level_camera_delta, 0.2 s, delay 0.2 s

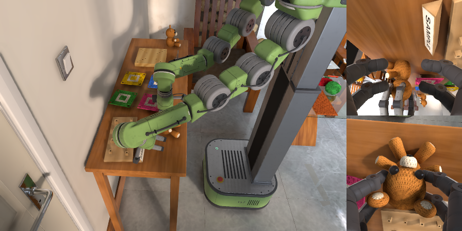R -22 770 784, 0 99 11, 6 11 -99, 44, tips 20 -30 145, 18 30 145, -18 31 144, -18 -31 145. L -77 773 643, 21 79 57, -95 2 32, 43, tips 18 30 131, 18 -29 130, -18 -30 130, -18 30 130. Base. Camera 1643, 1 70 72, 100 -2 0

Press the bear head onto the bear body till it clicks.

R500502501500500500504t500497500i500501500m500501500r500499500 L500500500500500500501t500500500i500500500m500500500r500500500 B500500500
